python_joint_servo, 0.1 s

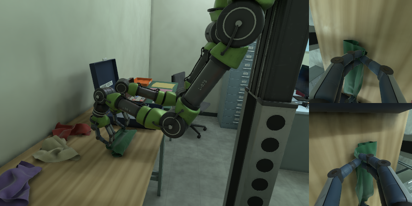R joints -12 17 89 -4 -86 -169, 549 -121 878, -34 -1 -94, -94 0 34, 0, tips 0 -7 145, 12 4 146, -12 4 147. L joints -17 21 83 -6 -85 -164, 561 74 877, -34 0 -94, 94 0 -34, 0, tips 0 7 145, 12 -4 147, -12 -5 147. Torso joints 663. Base. Camera 219 847 1356, 15 -94 -31, -98 -18 5
right.servo_j([-0.210, 0.296, 1.548, -0.075, -1.496, -2.947])
right.gripper.move(0.000)
right.move_thumb(0.000, -0.007, 0.145)
right.move_index(0.012, 0.004, 0.146)
right.move_middle(-0.012, 0.004, 0.147)
left.servo_j([-0.294, 0.363, 1.449, -0.103, -1.476, -2.855])
left.gripper.move(0.000)
left.move_thumb(0.000, 0.007, 0.145)
left.move_index(0.012, -0.004, 0.147)
left.move_middle(-0.012, -0.005, 0.147)
torso.move(0.663)
base.move(0.000, 0.000, 0.000)

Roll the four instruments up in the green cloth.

right.servo_j([-0.204, 0.319, 1.461, -0.065, -1.457, -2.947])
right.move_thumb(0.000, 0.024, 0.125)
right.move_index(0.012, -0.020, 0.133)
right.move_middle(-0.012, -0.022, 0.132)
left.servo_j([-0.285, 0.384, 1.362, -0.090, -1.427, -2.856])
left.move_thumb(0.000, -0.024, 0.125)
left.move_index(0.012, 0.021, 0.133)
left.move_middle(-0.012, 0.020, 0.133)
